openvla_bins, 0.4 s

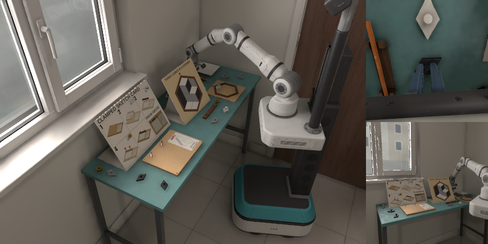R 63 -275 2261, 1 78 62, -49 55 -68, 11. Base. Camera 1231, -1 -78 -63

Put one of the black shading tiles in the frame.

131 115 116 128 127 127 0 128 128 128
